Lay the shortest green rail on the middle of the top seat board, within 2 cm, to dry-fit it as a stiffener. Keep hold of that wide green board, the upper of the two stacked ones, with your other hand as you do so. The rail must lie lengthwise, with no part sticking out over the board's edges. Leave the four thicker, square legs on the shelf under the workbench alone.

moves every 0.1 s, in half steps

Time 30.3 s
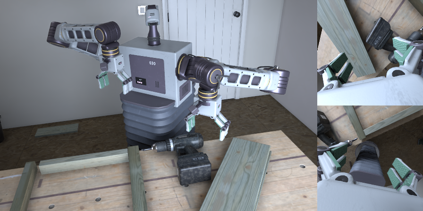C529 R449621503500600500414500552112e379580574 L534645452500600500414500552112e611623507

R500498504500500500460 L500496504500500500460
R512504502498500496460 L486496500500502500500
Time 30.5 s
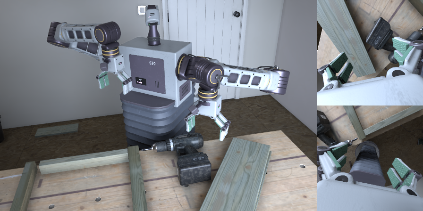C529 R450621503500600500414500552107e379580574 L534645452500600500415500552108e611623507

R532516501494500492460 L466494493500508500500
R556530498490498486460 L440492486500512500500
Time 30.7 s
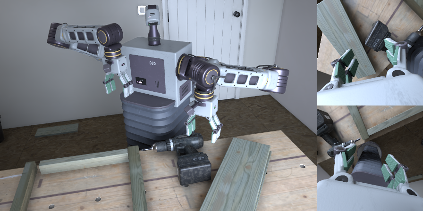C529 R454624503504600497414505551070e379581573 L529645451500600501417500555073e609621505

R580544495489498480460 L419492481500514500500
R592552493489498478466e513524468 L405494481498518500500
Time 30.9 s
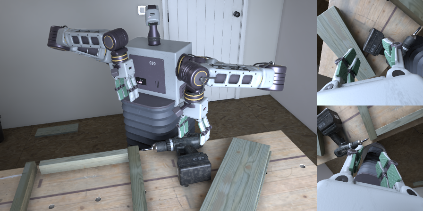C529 R464629502512599493415514550037e379583571 L519645448500600501420500560072e604616500

R596554493487498478500e517522469 L402498485498518500500
R598552493487500478500 L402500493498518502500
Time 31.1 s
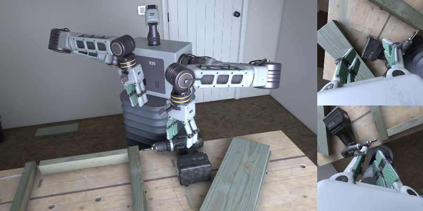C529 R474636500520597489416523549025e381585568 L509645446501600500424500565072e597610495

R596552495487500478500 L402504499500518502500
R596552495487498478500 L402506503500518502500e427464461
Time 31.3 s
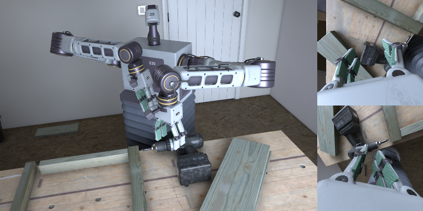C529 R485642499527595485418531548025e383588564 L498646446500600501429500570072e589607490

R598552491487498476500 L400510509498516502500e425466465
R596552491487498476500 L402514513498516502500e427474469
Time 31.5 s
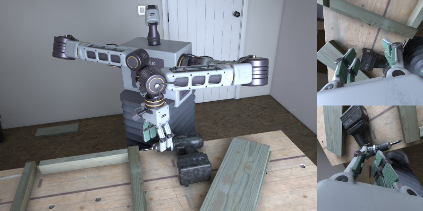C529 R496648498535592481421540545025e386591560 L487647446500600500433500574072e581603486

R596552491487498478500 L403518517500518502500
R596552489487500478500 L405518521500518502500
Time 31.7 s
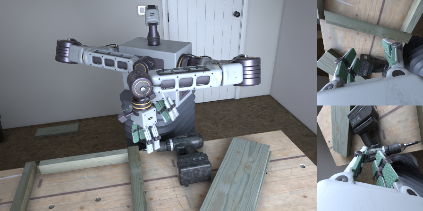C529 R506654496542588477424548543025e390595556 L477650448500600501439500579072e573601483

R596552489487500476500e541530465 L407520527498518502500
R594554489487498476500 L409522531498518502500
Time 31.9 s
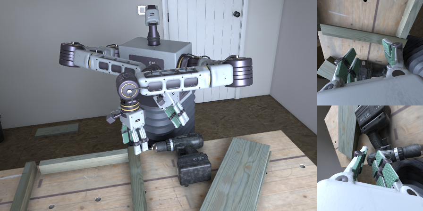C529 R517660495550583473428556541025e395598552 L467652451500600500444500583072e565600481

R594552489487498478500 L409524535498518500500e421494483
R594554487487498478500 L411528537500516500500e422494487
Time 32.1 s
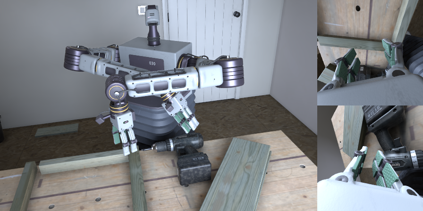C529 R527666493556577471432564537025e401601548 L457655454501600500450500586072e557599479

R594554487485500477500 L411528541500516502500
R593554485487500478500 L414530543500518502500
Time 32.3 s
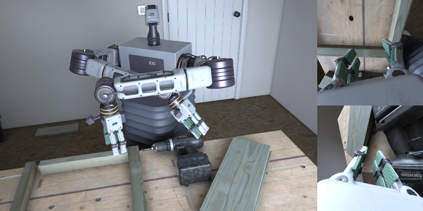C529 R537672491563571467438571534025e408604545 L447659458501600500455500589072e548598478

R593554485487500478500 L418530545498518502500
R576544489487500480500 L418532545498518502500e424506499
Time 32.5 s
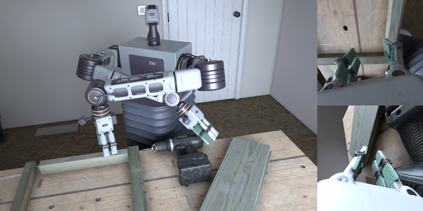C529 R547678489568564464444577530025e415610542 L438663463500600500461500592072e540600477

R550526496489498482500 L418532547500516502500
R524512499492498488500 L418532549500516502500
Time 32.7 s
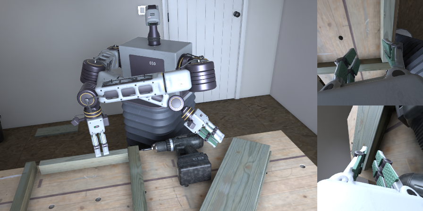C529 R552681489572559463448581527025e419616540 L429667468500600500467500594072e531600477

R506504500 L418532549500518502500
L420534549500518500500e419516513
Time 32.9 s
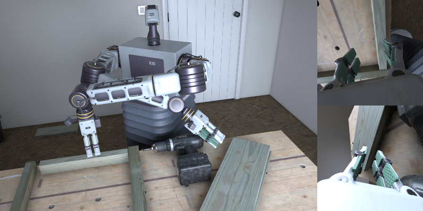C529 R552681488573558463449582526025e419618540 L420671473500600501474500597072e523602478

L422534549500516500500
L435526540498516502500
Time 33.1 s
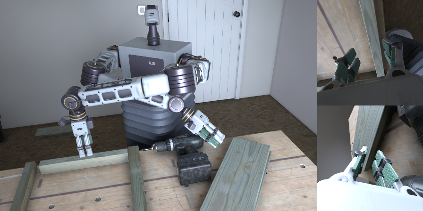C529 R552681488573558463449582526025e419618540 L412675478501600501480500598072e514604480

L457516527498514502500
L479506515500508502500
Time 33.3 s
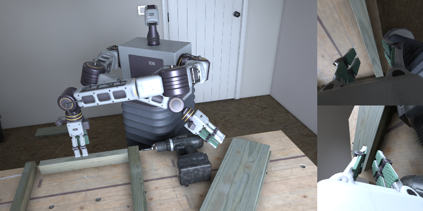C529 R552681488573558463449582526025e419619540 L408676480500600500485500599072e509606481

hold
L500496502
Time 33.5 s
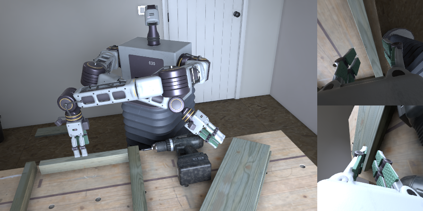C529 R552681488573558463449582526025e419619540 L408677480500600500485500599072e508606481

hold
hold
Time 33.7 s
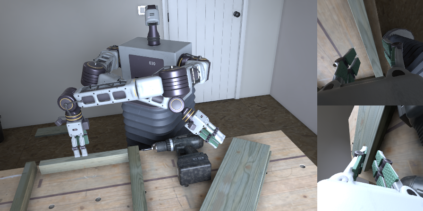C529 R553681488573558462449582526025e419619540 L408676480500600500485500599072e508606481

hold
hold
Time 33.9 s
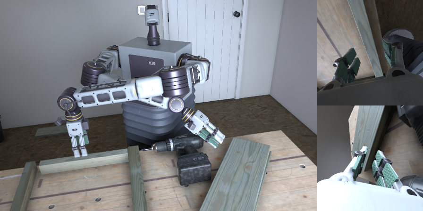C529 R552681488573558462449582526025e419619540 L408676480500600500485500599072e508606481

R498494506 L498496504
R498494508 L498494506
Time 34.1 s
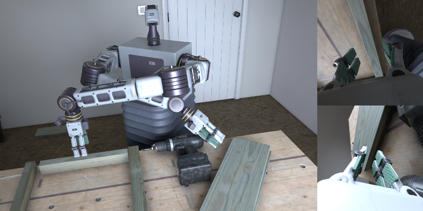C529 R552681489573558462449582526025e419618540 L407676480500600500485500599072e508606481

hold
hold
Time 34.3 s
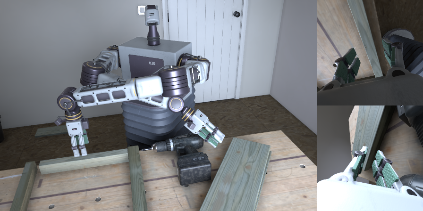C529 R552681489573558462449582526025e418618540 L407676481500600500485500599072e508606481

hold
R508506500 L502522504
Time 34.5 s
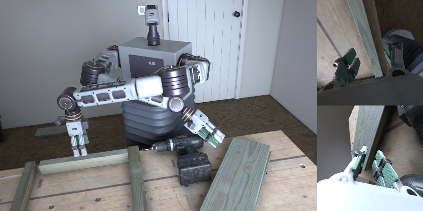C529 R552681489573558462449582526025e418618540 L407676481500600500485500599072e508606481

R518514497 L502544504
R528524491 L500556504e490526498
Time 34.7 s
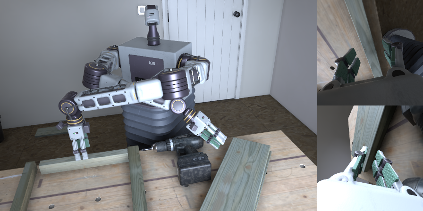C529 R555683488573558463449582526025e421620539 L408682481500600500485500599072e508608481

R532528489e532534495 L500554504e490522500
R528528493e522544497 L500546504
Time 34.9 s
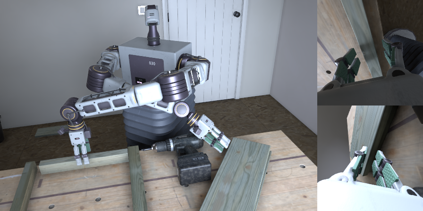C529 R559687486573558463449582526025e425623539 L408689481500600500485500599072e507610481

R520522495e512558498 L500534506e494514500
R510514498e502552500 L500522504e492514500
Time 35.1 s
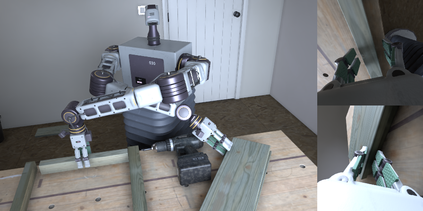C529 R561689485573558463449582527025e426629539 L408692481500600500485500599072e506612481

R504510502e500534502 L498514504e496516500
R500504502 L498504504
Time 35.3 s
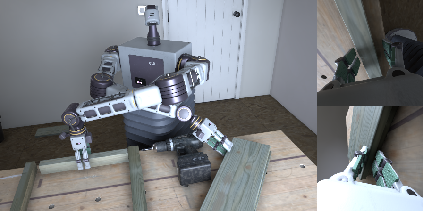C529 R561690485573557462449582526026e426633539 L407694481500600500485500599072e506613481

hold
hold
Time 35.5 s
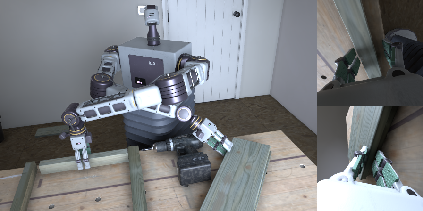C529 R561690485573557462449582526026e426634539 L407694481500600500485500599072e506613481

R500504502502500500488 L502498502500500500460
L500498502500500500460
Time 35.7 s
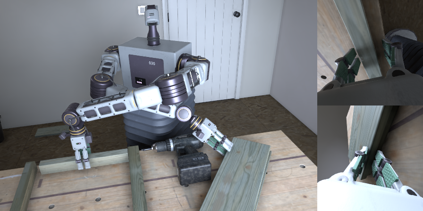C529 R561689485574556462450583526020e426634539 L408694481500600500485500599067e506613481

L500496502500500500460
R496510506 L500496502500500500460
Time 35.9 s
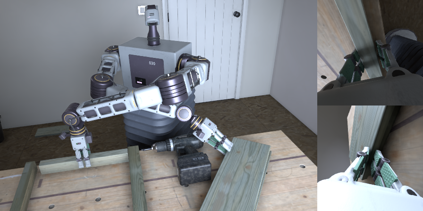C529 R561689485574556462450583526017e426634539 L408694481500600500485500599036e506613480

L500498502500500500460
hold
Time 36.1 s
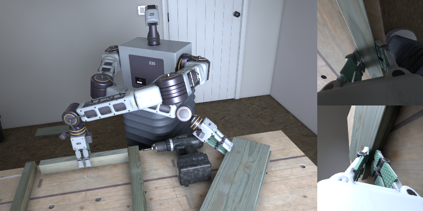C529 R561689485574556462450583526017e426634539 L408694481500600500485500599036e506613480

hold
hold
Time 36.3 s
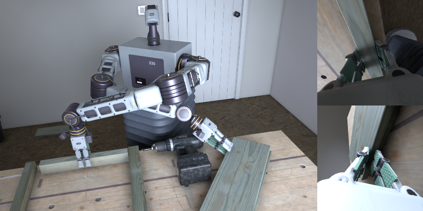C529 R561689485574556462450583526017e426634539 L408694481500600500485500599035e506613480

L500476502
L500448502
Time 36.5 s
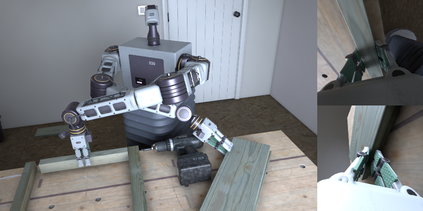C529 R561689485574556462450583526017e426634539 L408691481500600500485500599035e506613480

L498416502
L502398502e506456508
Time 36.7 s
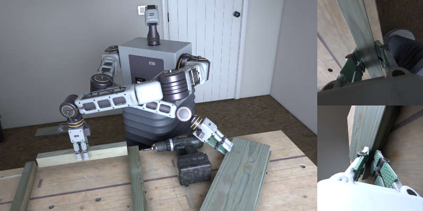C529 R561689485574556462450583526017e426634539 L408681481500600501485499599035e507610481

L514392496
L530404487
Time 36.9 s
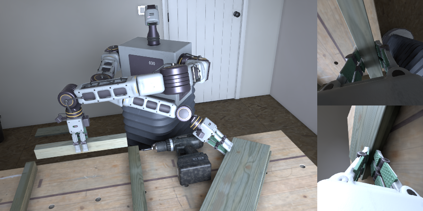C529 R561689485574556462450583525016e426634539 L410670480500600500485500599035e510604481

L555434472
L579466459e573488482
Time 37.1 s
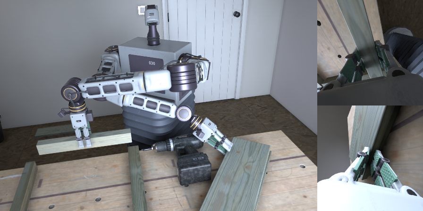C529 R561689485574556462450583525016e426634539 L417665476499600500485500599035e516601480

L590486455500496500500e583492483
L594494453500490498500e585500485
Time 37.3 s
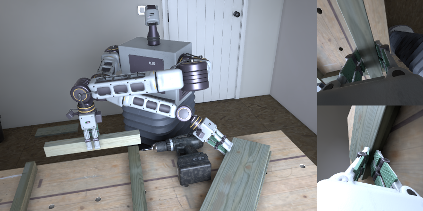C529 R561689485574556462450583525016e426634539 L427664471499600500483500598035e526600478

L594498453500484498500e582504489
L592496453500480498500e582508493
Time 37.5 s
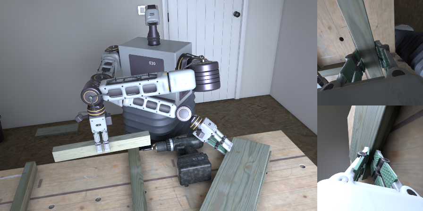C529 R561689485574556462450583525016e426634539 L437664466499600500476500597035e535600477

L592496453500480498500e582506499
L594498453500480498500e580508503
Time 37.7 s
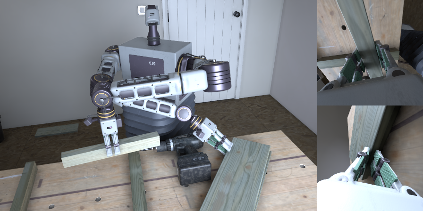C529 R561689485574556462450583525016e426634539 L447664460499600500469499595035e545601477

L594496455500480498500e578512505
L594496453500480498500e576512509
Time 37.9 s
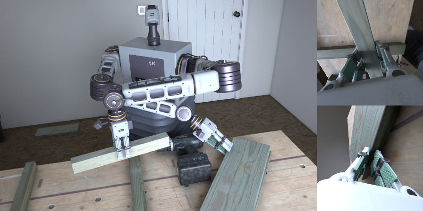C529 R561689485574556462450583525016e426634539 L458664455499600500462499592035e554602477

L592496453498480500500e572510512
L592496453498480500500e570516514
